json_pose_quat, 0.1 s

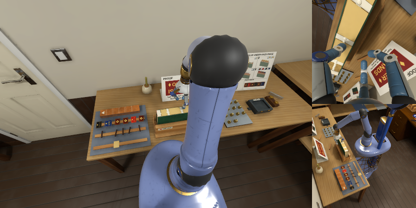R 430 -88 1024, -1 0 -100, 100 0 -1, 47, tips 0 -56 147, 17 10 147, -17 10 147. Base. Head -10 54. Camera 12 138 1596, 58 -10 -81, -18 -98 0
{"arm": {"position": [0.430, -0.088, 1.024], "rotation": [0.003, -0.709, -0.705, 0.001], "gripper": 0.047, "thumb": [0.000, -0.056, 0.147], "index": [0.017, 0.010, 0.147], "middle": [-0.017, 0.010, 0.147]}, "base": [0.000, 0.000, 0.000], "head": [-0.176, 0.941]}

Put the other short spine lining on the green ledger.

{"arm": {"position": [0.429, -0.083, 1.040], "thumb": [0.000, -0.055, 0.147], "index": [0.016, 0.010, 0.147]}}
